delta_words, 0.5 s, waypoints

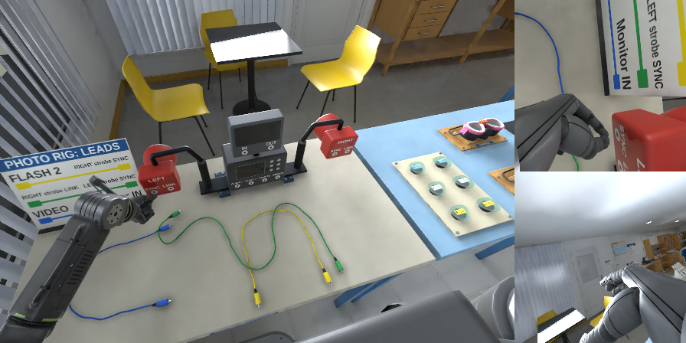R 353 -11 293, -52 37 77, 67 -38 64, 81, tips 13 -10 103, 18 89 104, 3 90 105, -11 90 102, -24 88 86. L -307 570 376, 42 41 81, 46 -86 20, 0, tips 11 -36 103, 14 -44 104, 5 -38 53, -9 -36 47, -18 -35 42. Base. Head -15 50. Camera 684, 0 77 64, 100 0 0

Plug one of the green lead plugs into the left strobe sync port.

R near 1 L right 3 near 12 tipnear 4 ccw 2 tipright 1t501499502i499502502m500502510r500502508l501502508 B500500500 E500499
